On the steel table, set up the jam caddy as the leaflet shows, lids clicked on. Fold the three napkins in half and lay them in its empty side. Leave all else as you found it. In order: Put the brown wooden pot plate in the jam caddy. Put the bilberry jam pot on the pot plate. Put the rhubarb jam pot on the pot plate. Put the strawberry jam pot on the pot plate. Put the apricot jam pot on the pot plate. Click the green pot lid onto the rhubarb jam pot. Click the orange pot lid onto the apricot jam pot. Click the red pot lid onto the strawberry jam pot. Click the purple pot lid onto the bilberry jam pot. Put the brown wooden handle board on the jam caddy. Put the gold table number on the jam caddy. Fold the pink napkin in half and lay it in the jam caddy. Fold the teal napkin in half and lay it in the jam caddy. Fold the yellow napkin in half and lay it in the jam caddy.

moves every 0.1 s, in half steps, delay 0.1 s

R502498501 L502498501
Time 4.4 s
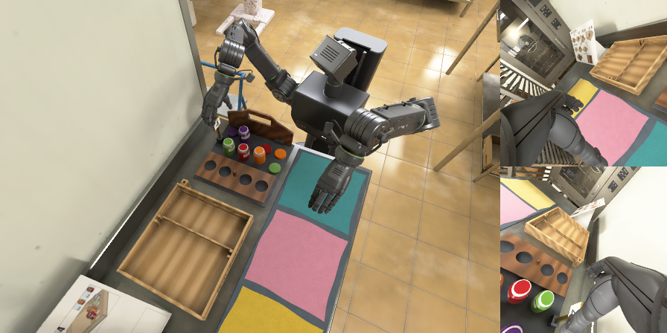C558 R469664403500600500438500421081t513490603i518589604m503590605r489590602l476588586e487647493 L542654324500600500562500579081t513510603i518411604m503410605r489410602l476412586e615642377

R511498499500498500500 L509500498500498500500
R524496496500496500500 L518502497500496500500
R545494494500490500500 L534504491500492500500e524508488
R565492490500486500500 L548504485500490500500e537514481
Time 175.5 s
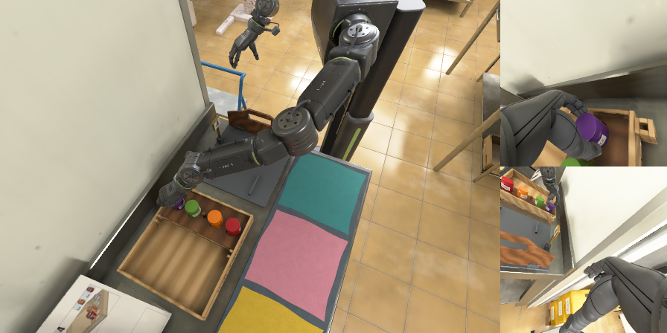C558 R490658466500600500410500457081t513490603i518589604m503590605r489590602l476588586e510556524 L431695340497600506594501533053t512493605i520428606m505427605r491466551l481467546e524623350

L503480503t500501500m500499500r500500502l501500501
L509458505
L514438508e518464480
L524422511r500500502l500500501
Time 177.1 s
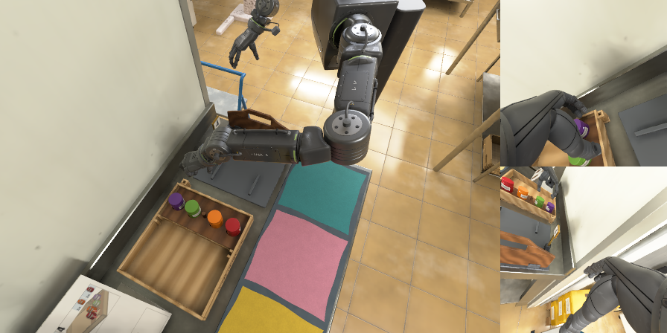C558 R490658466500600500410500457081t513490603i518589604m503590605r489590602l476588586e510556525 L456673356499600504598502480051t512493605i520429606m505429605r491466555l482467550e551612336

L561486547498544499500t500499500m500501500
L561486547498544499500t500495500i500502500m500503500
L560484544498544499500t500501500i500499500m500500501
L560486544498544499500t500501500i500501500m500500501
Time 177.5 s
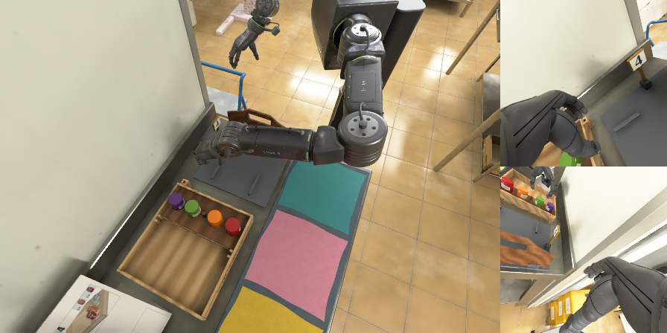C558 R490658466500600500410500457081t513490603i518589604m503590605r489590602l476588586e510556525 L465671363499600502591502459047t512490605i520430606m505431605r491466555l482467550e556611334

L560486544500544500500t500501500m501500500
L562486545500544500500m500501500
L562486545498544499500t500499500i500501500
L559486546498544499500t500495499i500502499m500503499
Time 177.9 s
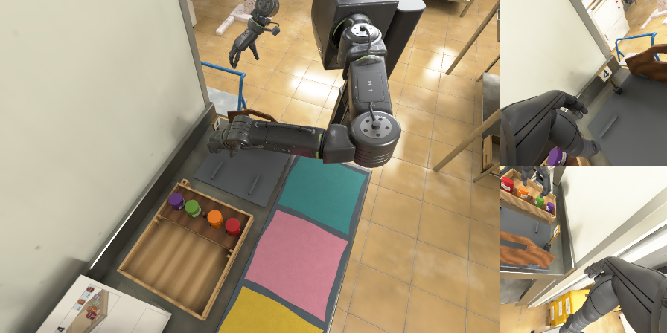C558 R490658466500600500410500457081t513490603i518589604m503590605r489590602l476588586e510556525 L476668371499600501576501435047t512490605i520431606m505431606r491466555l482467550e563611334

L555488547498544499500t500499500i500501500m500501500
L548492549500544500500
L542494550501544498500t500501500i500501500
L535496552501542498500i500501500
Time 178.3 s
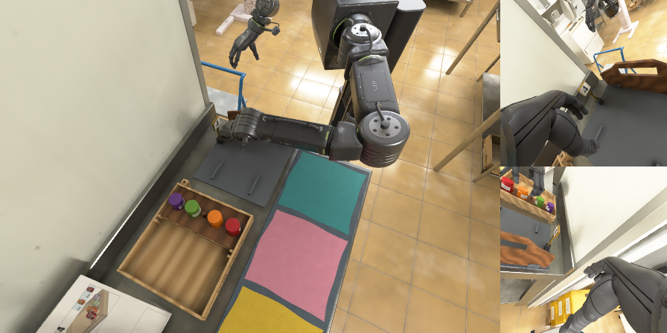C558 R490658466500600500410500457081t513490603i518589604m503590605r489590602l476588586e510556524 L485666378499600500557500418044t512489605i520432605m505432606r491466555l482467550e565610333

L529498552501542498500i501500500m500501500
L526500553500544500500t500499500i500501500
L524500555500544500500
L524500555500544500500
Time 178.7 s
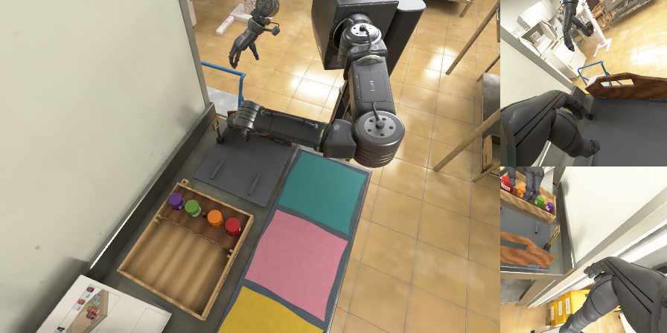C558 R490658466500600500410500457081t513490603i518589604m503590605r489590602l476588586e510556524 L490666387500600500534500406043t512488604i520433605m505433606r491466555l482467550e561611334

L524500555500542500500m500501500e459498505
L524500555500542500500t500495500i500503500m500503499e457496506
L522500554500542500500t500499500i500501500m500502500
L524500555500542500500t500494500i500503500m500503500
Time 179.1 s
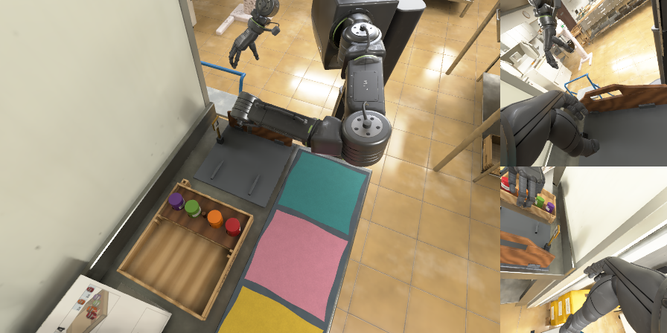C558 R490658466500600500410500457081t513490603i518589604m503590605r489590602l476588586e509556524 L493667396500600500510500400038t512486604i520435605m505435605r491466555l482467550e554611335

L523500557501544498500t500499500i500501500m500501500
L523500557500544500500t500501500
L524500555500542500500t500502500
L524500555500542500500t500501500
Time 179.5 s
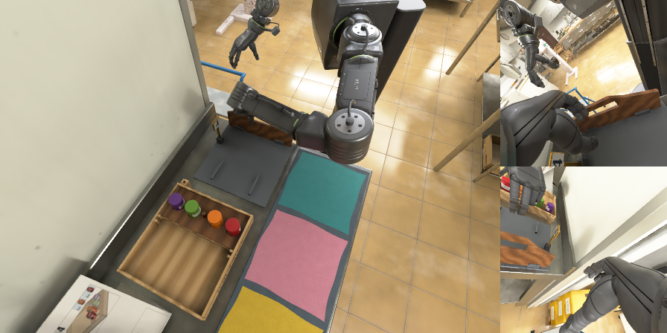C558 R490658466500600500410500457081t513490603i518589604m503590605r489590602l476588586e509556524 L497667405500600500484500401036t512485604i520436605m505436605r491466555l482467550e546611337

L524502555500540500500t500499500
L524514555500536500500i500501500m500501500
L524528553500528500500t500498500i500502500m500502500e450506523
L519544541t500495500
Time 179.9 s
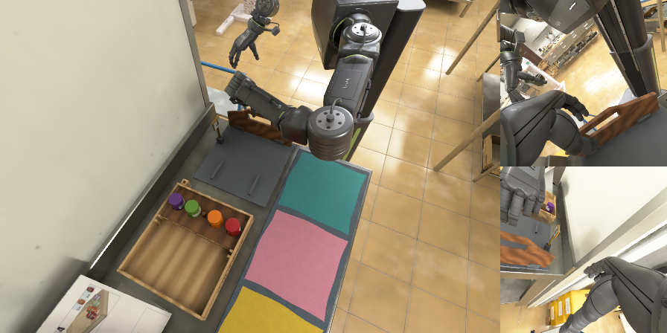C558 R490658466500600500410500457081t513490603i518589604m503590605r489590602l476588586e509556524 L501668414500600500462500408035t512485604i520437605m505437605r491466555l482467550e537612341

L513552527t500499500
L509548513
L507538506t500501500
L503522503
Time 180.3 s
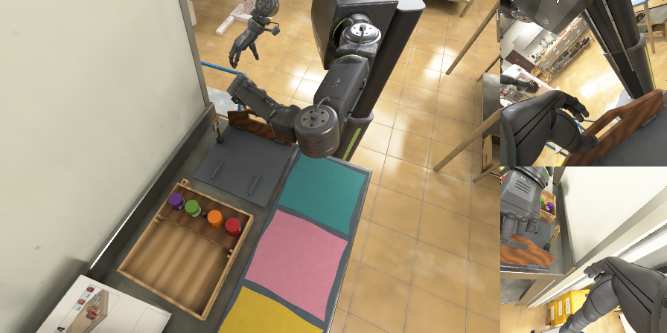C558 R490658467500600500410500457081t513490603i518589604m503590605r489590602l476588586e510556524 L503677418500600500457500410032t512483605i520438605m505438605r491466555l482467550e534615343

hold
hold
hold
hold
Lt500495500i500505500m500505500
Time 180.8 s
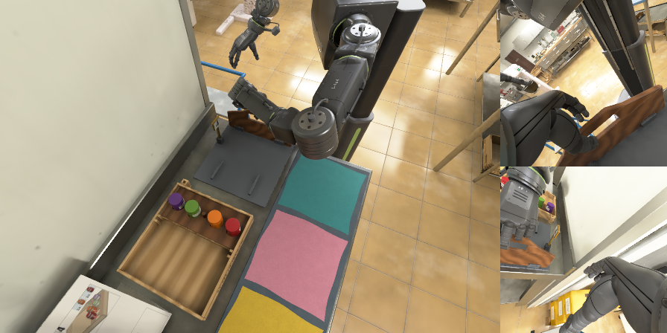C558 R490658466500600500410500457081t513490603i518589604m503590605r489590602l476588586e510556524 L503679419500600500457500410032t512483605i520438605m505438605r491466555l482467550e534616343

hold
Lt500495500i500505500m500505500
Lt500495500i500505500m500505500
Lt500496500i500505500m500505500
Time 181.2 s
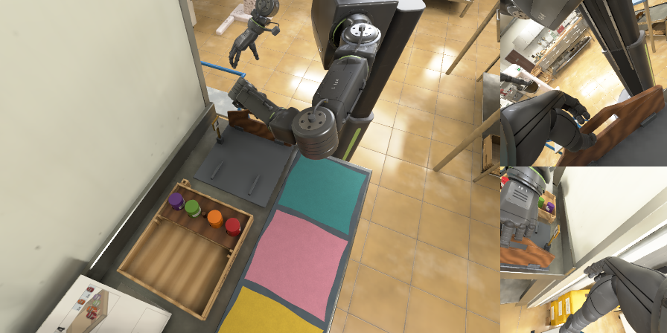C558 R490658466500600500410500457081t513490603i518589604m503590605r489590602l476588586e510556524 L503679419500600500457500409021t513477605i520444605m505444605r491466555l482467550e534616343

Lt500496500i500505500m500505500
Lt500496500i500505500m500505500
Lt500495500i500505500m500505500
Lt500495500i500505500m500505500
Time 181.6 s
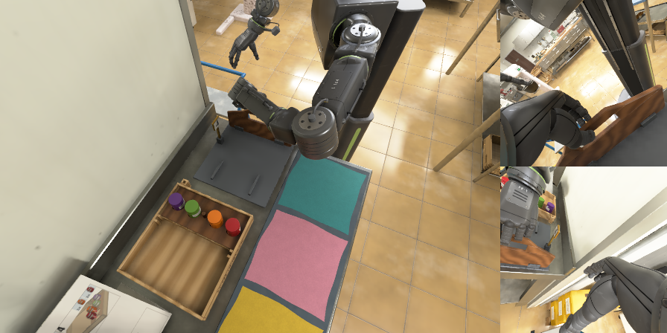C558 R490658466500600500410500457081t513490603i518589604m503590605r489590602l476588586e510556524 L503679419500600500457500409009t513472605i520450605m505450605r491466555l482467550e534616343

Lt500495500i500505500m500505500
Lt500498500i500506500m500505500
Lt500494498i500503499m500503499
Lt502482493i498507497m499507496r500500498l500500499
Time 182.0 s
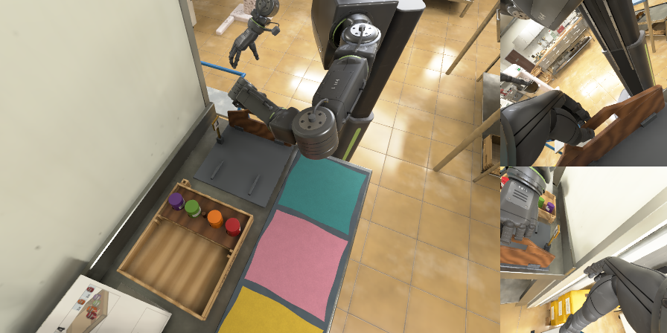C558 R490658466500600500410500457081t513490603i518589604m503590605r489590602l476588586e510556524 L503679419500600500457500409005t513472605i520454606m505454606r491466555l482467550e534615343

Lt503471486i497511494m499511493l501500498
Lt504470485i497513493m499513492r500500498
Li497515493m499514492r500500498l501499498
Lr500500498l501500498
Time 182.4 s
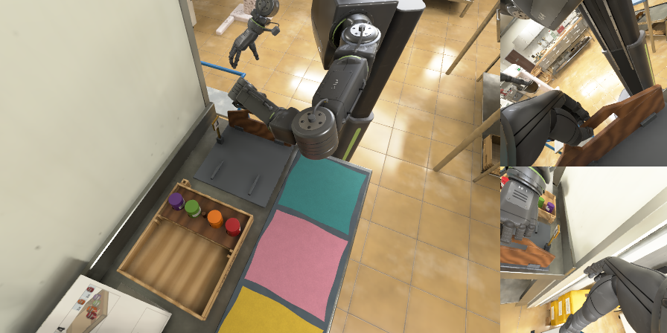C558 R490658466500600500410500457081t513490603i518589604m503590605r489590602l476588586e510556524 L503679419500600500457500409002t512469604i520454605m504454605r491466553l482467548e534616343

Lr500500498l500500498
Lr500500498l500500498
hold
Lr500500498l500500498
L501492502
L501486502
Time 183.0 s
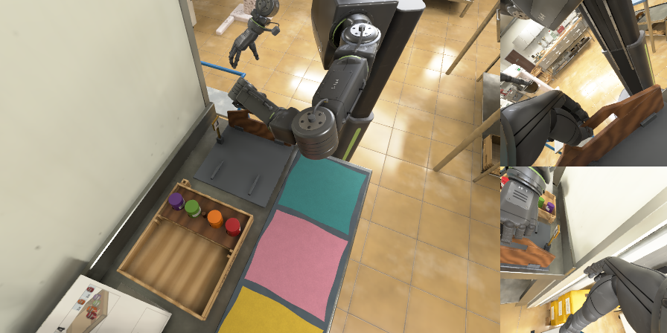C558 R490658466500600500410500457081t513490603i518589604m503590605r489590602l476588586e510556524 L503679419500600500457500410002t512469604i518454605m504454605r492466550l482467544e534616343

L501476502r500499498l500499499
L502470501
L504468501
L504470501
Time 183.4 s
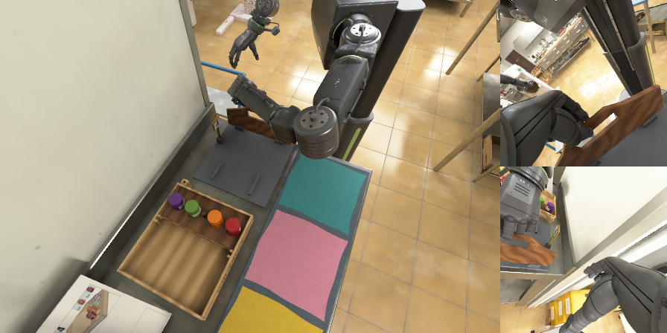C558 R490658466500600500410500457081t513490603i518589604m503590605r489590602l476588586e510556524 L503675418500600500457500410002t512469604i518454605m504454605r492465548l482466543e534614342

L501476502
L501482502
hold
hold
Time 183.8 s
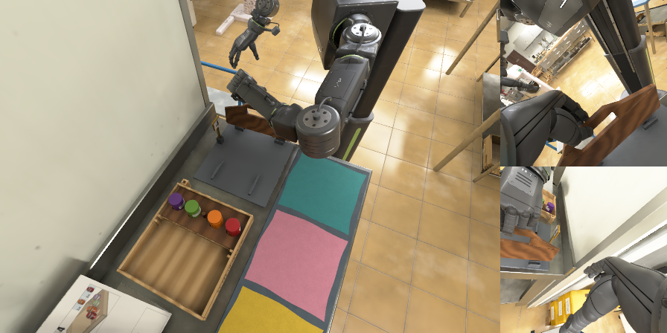C558 R490658466500600500410500457081t513490603i518589604m503590605r489590602l476588586e510556524 L502671418500600500457500410002t513469604i518453605m504454605r492465548l482466543e535613342

Lt503472486r500499499l500499499
hold
hold
L509490492500498500500
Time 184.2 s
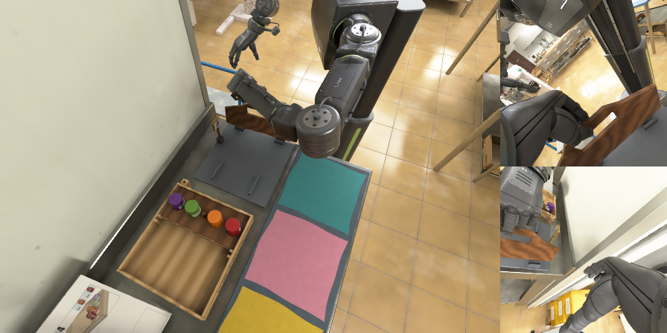C558 R490658466500600500410500457081t513490603i518589604m503590605r489590602l476588586e510556524 L503671418500600500457500409002t512469604i518453605m504454605r492464547l481465542e535613342

L514484481500496500500
L524474467500492500500
L529468456500488500500
L528464446500484500500
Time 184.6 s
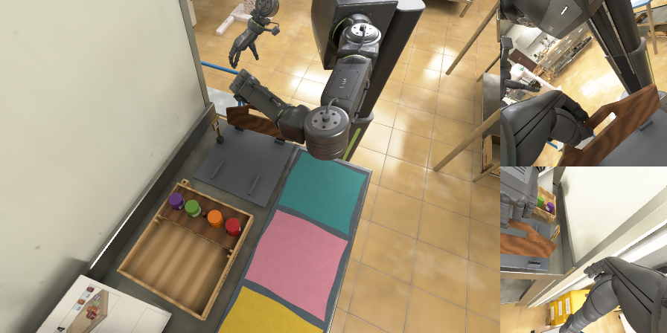C558 R490658466500600500410500457081t513490603i518589604m503590605r489590602l476588586e510556524 L505668414500600500461500408002t512469604i518453605m504454605r492464547l481465542e542612339

L523466442500478500500
L515474448500472500500
L506482456498468499500
L498488462498466499500
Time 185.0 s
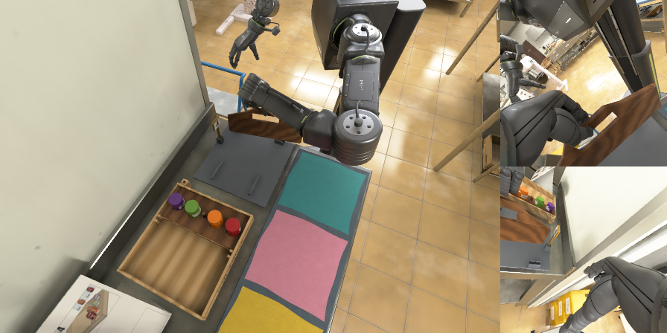C558 R490658466500600500410500457081t513490603i518589604m503590605r489590602l476588586e510556524 L508663404500600500476500403002t512469604i518453605m504454605r492464547l481465542e555610335

L494490463500464500500t502472486
L492490462500462500500
L490492462500462500500
L490492462498462499500
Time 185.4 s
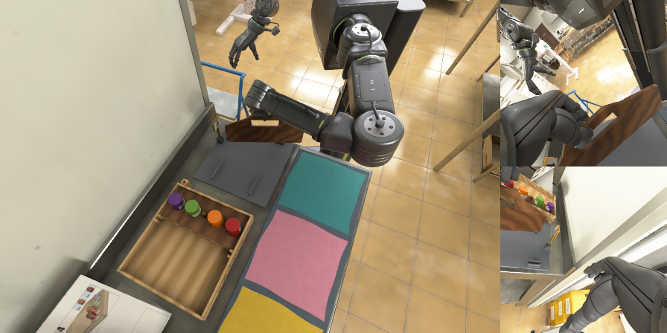C558 R490658466500600500410500457081t513490603i518589604m503590605r489590602l476588586e510556524 L507662397500600500497500400002t512468604i518453605m504454605r492464547l481465542e564610333

L490492462500462500500
L490492464500464500500
L490492464500464500500
L490492462498462501500
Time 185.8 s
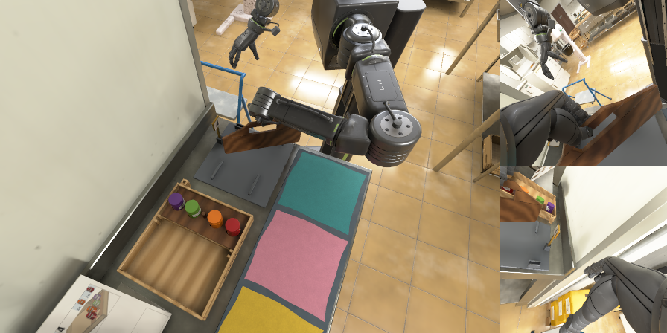C558 R490658466500600500410500457081t513490603i518589604m503590605r489590602l476588586e510556524 L504661390500600500519500402002t512468604i518454605m504454605r492464547l481465542e571610333

L490492462498462501500
L490492462500462500500
L490492462500462500500
L490492462500462500500
